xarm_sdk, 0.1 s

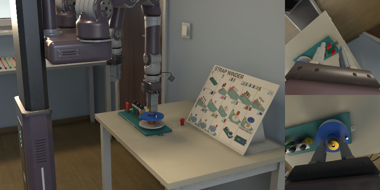R 368 -21 89, 0 -1 -100, -5 -100 1, 39. L 300 259 169, 0 -1 -100, 70 71 -1, 41. Base. Camera -356 -1497 629, 40 87 -28, 91 -42 0
right.set_servo_cartesian([367.9, -21.0, 89.4, 179.6, 0.2, -2.7])
right.set_gripper_position(352)
left.set_servo_cartesian([300.4, 258.7, 169.3, -179.5, 0.4, 135.4])
left.set_gripper_position(368)
base.move(0.0, 0.0, 0.0)

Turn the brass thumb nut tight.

right.set_servo_cartesian([368.4, -21.8, 88.8, 179.6, 0.3, 13.8])
right.set_gripper_position(0)
left.set_servo_cartesian([300.3, 258.6, 169.4, -179.5, 0.4, 135.4])
